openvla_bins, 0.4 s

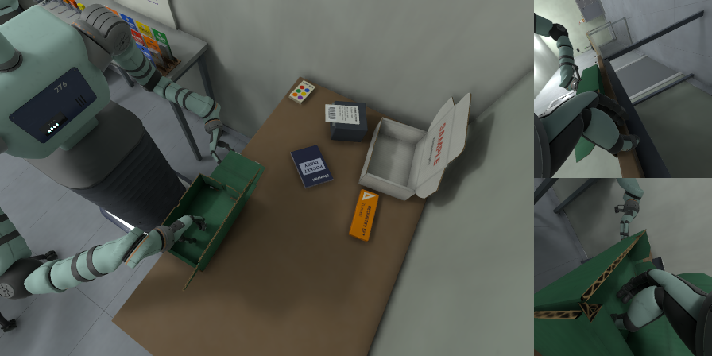R -208 165 781, 35 50 79, 47 -82 32, 28, tips 10 19 104, 18 59 105, 4 60 106. L -129 -68 947, 78 61 13, 49 -74 46, 28, tips 13 -19 104, 18 -59 105, 4 -59 105. Base. Camera 1574, 1 -43 -90

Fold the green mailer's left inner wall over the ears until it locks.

128 128 128 128 128 128 89 129 128 128 128 128 128 128 128 128 131 120 114 127 126 132 89 128 128 128 128 128 128 128 128 128 128 128 128
